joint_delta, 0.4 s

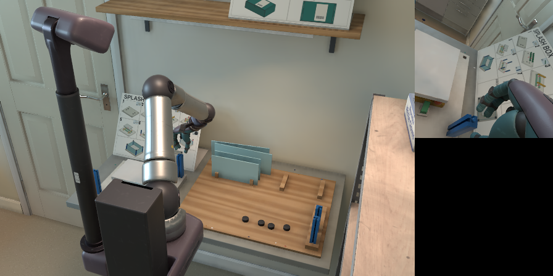R joints -24 53 -27 80 -105 -57 71, 617 180 176, -1 3 -100, 34 94 2, 30, tips 15 24 124, 24 70 125, 6 69 126, -10 41 65, -22 39 59. Torso joints 787. Base. Camera -816 -474 1202, 80 30 -53, 35 -94 -1

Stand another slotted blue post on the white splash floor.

R532442559560473594550504t500498500i500502500m500502500r500499501l500500500 B500500500
